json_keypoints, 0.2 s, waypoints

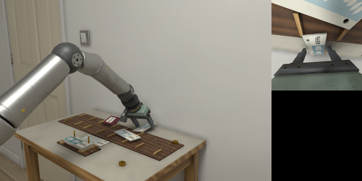R 797 60 21, 56 -2 -83, -14 98 -12, 75. Base. Camera -134 -690 466, 74 64 -22, 65 -76 -1
{"arm": {"points": [729.8, 63.1, 120.1, 803.7, 13.7, 26.6, 790.5, 106.6, 14.9]}, "base": [0.0, 0.0, 0.000]}

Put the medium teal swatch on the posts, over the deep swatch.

{"arm": {"points": [729.7, 63.3, 120.0, 800.8, 33.5, 24.1, 793.1, 87.1, 17.3]}, "base": [0.1, -0.2, 0.000]}
